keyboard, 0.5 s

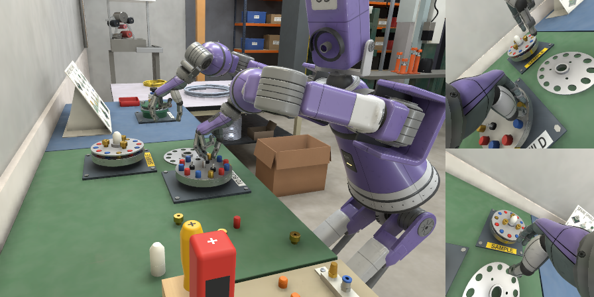R -177 284 1073, 0 100 0, -100 0 0, 57, tips 15 11 125, 24 83 126, 6 83 126, -10 40 66. L -35 369 965, 0 100 0, 99 0 13, 8, tips 14 -33 124, 23 -54 125, 6 -58 125, -10 -42 56. Base. Camera 436, 1 34 94, 100 -2 0

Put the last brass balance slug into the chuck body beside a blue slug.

L> r2 z2 thumb -2 10 3 index 1 -6 2 middle 0 -6 2
